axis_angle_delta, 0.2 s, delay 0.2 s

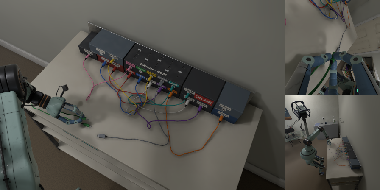R 358 195 56, 23 -86 -46, -78 -44 44, 7, tips 0 -10 145, 11 5 145, -9 8 145. Base. Camera 63 -262 1046, 46 24 -86, 48 -88 2

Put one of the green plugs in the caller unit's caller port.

position: 2.4 2.2 3.9; rotation: -0.63 -0.22 0.75 16.5; gripper: 0.9; thumb: 0.0 1.9 -1.1; index: -2.5 -1.3 -1.9; middle: 2.3 -1.5 -1.8
base: 0.0 0.0 0.0
